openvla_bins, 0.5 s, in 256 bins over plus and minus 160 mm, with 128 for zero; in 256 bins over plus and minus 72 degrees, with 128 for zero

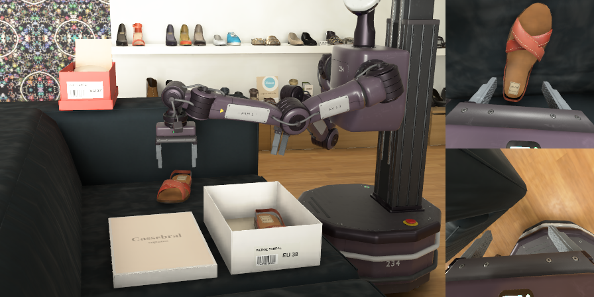R 198 11 1970, -23 97 6, 32 2 95, 110. L -134 42 1621, 0 92 39, -100 3 -6, 88. Camera 537, 1 -97 -25

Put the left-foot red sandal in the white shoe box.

128 128 128 128 128 128 255 133 164 140 128 137 130 198
